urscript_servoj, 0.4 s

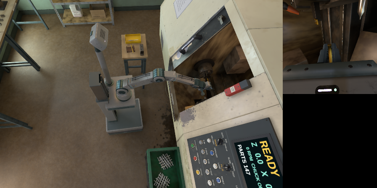R joints 8 50 0 65 19 12 -113, 881 -108 171, 81 -6 -59, -59 1 -81, 9. Torso joints 511. Base. Camera 128 -704 1545, 7 41 -91, 99 -13 1
servoj([0.1438, 0.8712, -0.0074, 1.1364, 0.3325, 0.2041, -1.9702])
rq_move(234)
set_torso([0.511])
set_base([0.000, 0.000, 0.0000])

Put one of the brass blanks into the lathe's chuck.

servoj([0.1176, 0.8670, -0.0280, 1.1416, 0.3314, 0.2015, -1.9480])
rq_move(255)
set_base([0.000, 0.000, 0.0003])
